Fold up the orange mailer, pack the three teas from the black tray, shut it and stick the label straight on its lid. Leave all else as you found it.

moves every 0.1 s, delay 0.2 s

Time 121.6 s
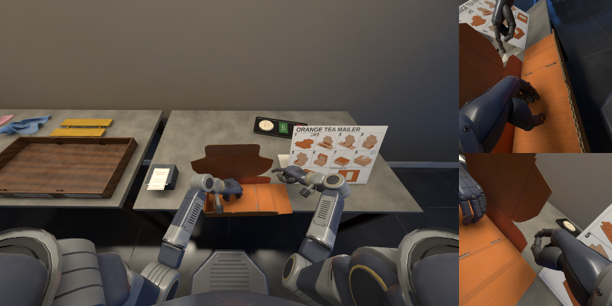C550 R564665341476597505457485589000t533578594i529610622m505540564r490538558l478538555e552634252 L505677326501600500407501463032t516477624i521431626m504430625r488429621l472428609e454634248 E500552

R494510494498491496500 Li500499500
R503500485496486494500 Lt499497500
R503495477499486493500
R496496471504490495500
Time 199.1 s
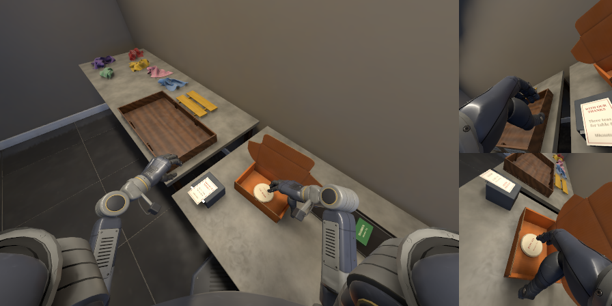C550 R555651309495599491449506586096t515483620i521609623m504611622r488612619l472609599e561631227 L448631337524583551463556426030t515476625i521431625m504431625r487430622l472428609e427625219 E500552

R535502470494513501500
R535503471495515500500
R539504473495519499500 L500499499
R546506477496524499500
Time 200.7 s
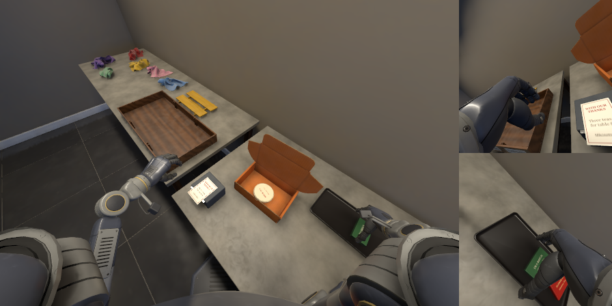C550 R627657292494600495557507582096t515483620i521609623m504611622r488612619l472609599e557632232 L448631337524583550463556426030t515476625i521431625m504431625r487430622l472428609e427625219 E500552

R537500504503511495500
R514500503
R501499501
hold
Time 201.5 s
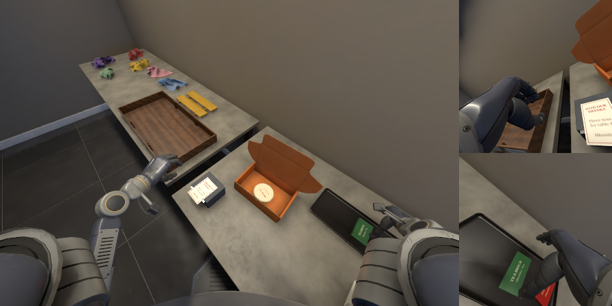C550 R644657294500600500571500571096t515483620i521609623m504611622r488612619l472609599e571629226 L448631337524583551463556426030t515476625i521431625m504431625r487430622l472428609e427625219 E500552

R492520492
R492523493
R494523494e476507517
R497522497e482505515
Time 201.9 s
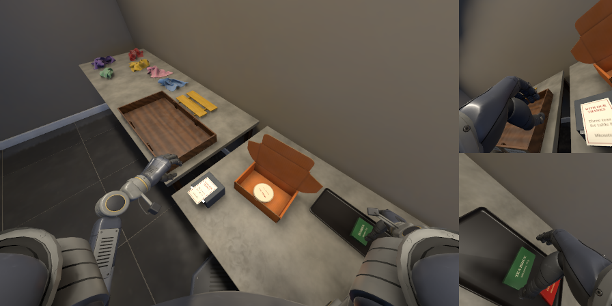C550 R642664292500600500571500571096t515483620i521609623m504611622r488612619l472609599e564631228 L448631337524583551463556426030t515476625i521431625m504431625r487430622l472428609e427625219 E500552

R499521499e489502510
R500519499e493501506
R500515499e495501504
Re497501502
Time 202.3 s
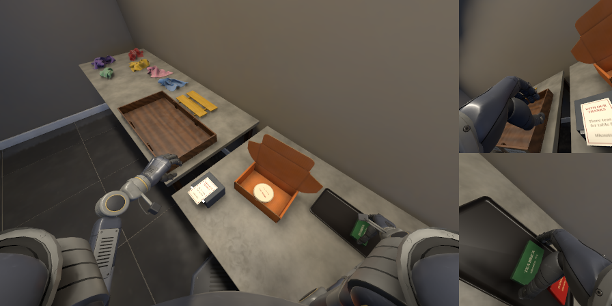C550 R641674291500600500571500571096t515483620i521609623m504611622r488612619l472609599e557633234 L448631337524583551463556426030t515476625i521431625m504431625r487430622l472428609e427625219 E500552

hold
R500499499
hold
Rt500504503i500492503m500496503r500495503l500493504
hold
Rt500505502m500495502r500494502
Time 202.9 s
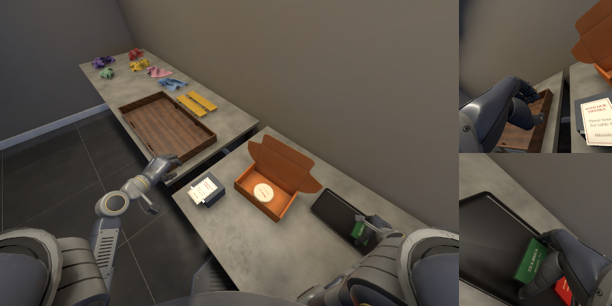C550 R641676291501600500571500571096t515483620i521609623m504611622r488612619l472609599e556633235 L448631337524583550463556426030t515476625i521431625m504431625r487430622l472428609e427625219 E500552

Rt500506502i500501500m500494501r500494501l500499501
Rt500501500m500494500r500495500
Rt500499500m500495500r500495500
Rm500495500r500496500l501498501
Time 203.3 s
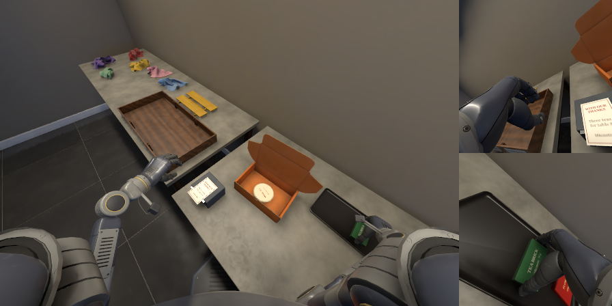C550 R641676291500600500571500571096t515487623i521603625m504607625r488606622l472602603e556633235 L448631337524583551463556426030t515476625i521431625m504431625r487430622l472428609e427625219 E500552

Rm500495500r500495500l501497502
Rm500495500r500495500
Rt500509503i500498501m500499500r500497500l500496502
Rt500518505i500493502m500498501r500499500
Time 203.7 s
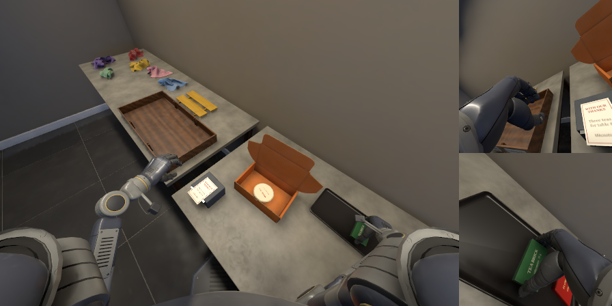C550 R641676291500600500571500571096t515486622i521603625m504600625r488600622l472602604e556633235 L448631337524583551463556426030t515476625i521431625m504431625r487430622l472428609e427625219 E500552

Rt500527505i499489502m500496500r500498500
Rt500524504i499490502m500494500r500496501
Rt500524504i500489502m501492500l499500500
Rt499523504m501491500
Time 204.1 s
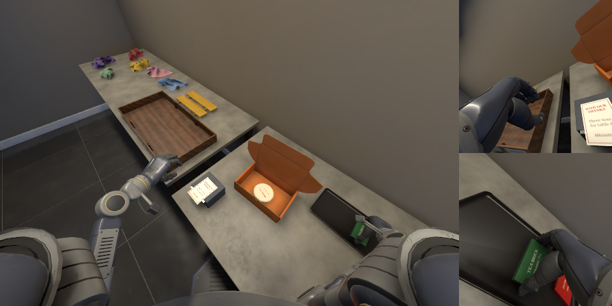C550 R641676291500600500571500571096t515488623i521601626m504600625r487600621l473596606e556633235 L448631337524583551463556426030t515476625i521431625m504431625r487430622l472428609e427625219 E500552

hold
Rl500501499
R500498500
R498493501
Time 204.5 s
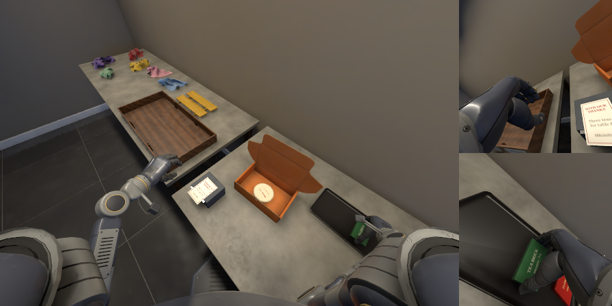C550 R641676291500600500571500571096t515489623i521600626m504600625r487599622l472594607e556633235 L448631337524583551463556426030t515476625i521431625m504431625r487430622l472428609e427625219 E500552

R494486505
R486479514
R479476516500498500500e488502515
R473476507499491503500e496499496
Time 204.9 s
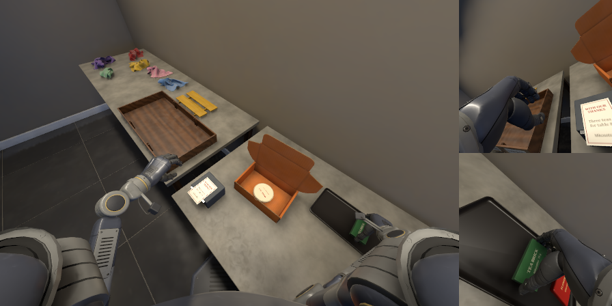C550 R639673292500600500571500571096t515489623i521600626m504600625r487599622l473592608e555633236 L448631337524583551463556426030t515476625i521431625m504431625r487430622l472428609e426625219 E500552

R468478496498485505500t498523504r501496501e506496475
R460480487498478507500
R454481482498473509500
R453482485497473509500
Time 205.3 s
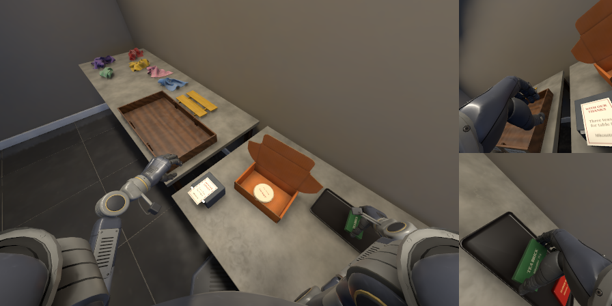C550 R628663295497600498562503579096t515489623i521600626m504600625r488599622l473592608e554633234 L448631337524583550463556426030t515476625i521431625m504431625r487430622l472428609e427625219 E500552

R453485492498475507500
R454487497499477506500
R454489499499479505500
R455491502499479504500
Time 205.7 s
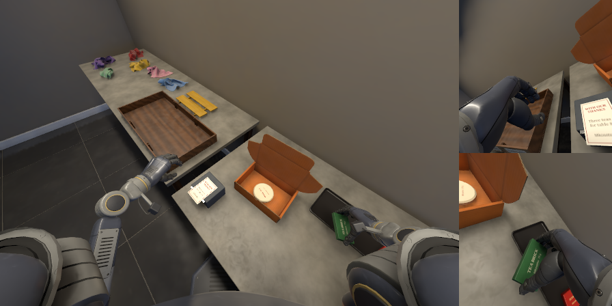C550 R606655290488599491523511597096t515489623i521600626m504600625r488600622l473592608e556629221 L448631337524583551463556426030t515476625i521431625m504431625r487430622l472428609e427625220 E500552

R455492504499479504500
R456493507500480504500
R458495510501482503500
R458496512502483502500
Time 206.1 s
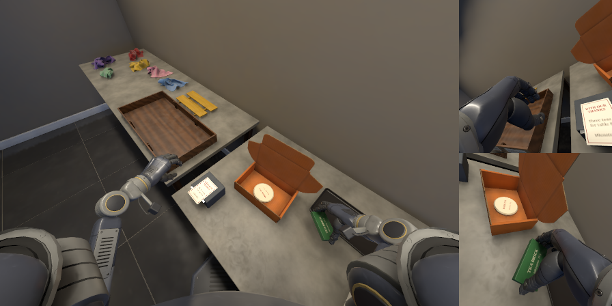C550 R586651292486598486491513599096t515489623i521600626m504600625r488600622l473593608e558627215 L448631337524583551463556426030t515476625i521431625m504431625r487430622l472428609e427625220 E500552

R459497514502483501500t500522504
R461498516502483501500
R464498519503484500500
R467499522503485499500
